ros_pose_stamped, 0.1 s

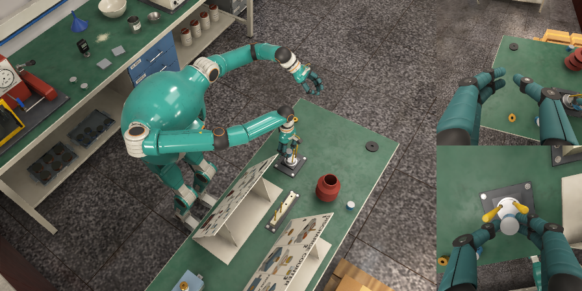R 533 194 85, 18 -5 -98, -20 -98 1, 24, tips 0 -22 145, 12 18 146, -12 20 146. L 524 455 244, 75 12 -65, 14 -99 -2, 12, tips 0 15 145, 12 -14 146, -12 -14 147. Base. Camera 909 -707 1531, -38 43 -82, 82 57 -8
right_pose: {position: {x: 0.5329, y: 0.1941, z: 0.0851}, orientation: {x: 0.991, y: -0.098, z: 0.092, w: 0.016}}
right_gripper: {position: 0.0237}
right_thumb: {thumb_x: 0.0000, thumb_y: -0.0216, thumb_z: 0.1451}
right_index: {index_x: 0.0115, index_y: 0.0184, index_z: 0.1464}
right_middle: {middle_x: -0.0115, middle_y: 0.0200, middle_z: 0.1460}
left_pose: {position: {x: 0.5236, y: 0.4550, z: 0.2437}, orientation: {x: -0.906, y: -0.058, z: -0.418, w: 0.039}}
left_gripper: {position: 0.0119}
left_thumb: {thumb_x: 0.0000, thumb_y: 0.0151, thumb_z: 0.1453}
left_index: {index_x: 0.0115, index_y: -0.0140, index_z: 0.1463}
left_middle: {middle_x: -0.0115, middle_y: -0.0137, middle_z: 0.1468}
base: {forward: 0.0000, left: 0.0000, turn_left: 0.000}

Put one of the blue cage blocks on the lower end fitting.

right_pose: {position: {x: 0.5442, y: 0.1922, z: 0.0826}, orientation: {x: 0.991, y: -0.098, z: 0.090, w: 0.016}}
right_gripper: {position: 0.0088}
right_thumb: {thumb_x: 0.0000, thumb_y: -0.0116, thumb_z: 0.1422}
right_index: {index_x: 0.0115, index_y: 0.0121, index_z: 0.1447}
right_middle: {middle_x: -0.0115, middle_y: 0.0108, middle_z: 0.1430}
left_pose: {position: {x: 0.5235, y: 0.4551, z: 0.2439}, orientation: {x: -0.906, y: -0.058, z: -0.418, w: 0.039}}
left_thumb: {thumb_x: 0.0000, thumb_y: 0.0152, thumb_z: 0.1453}
left_index: {index_x: 0.0115, index_y: -0.0141, index_z: 0.1462}
left_middle: {middle_x: -0.0115, middle_y: -0.0138, middle_z: 0.1467}
base: {forward: 0.0000, left: -0.0002, turn_left: 0.000}
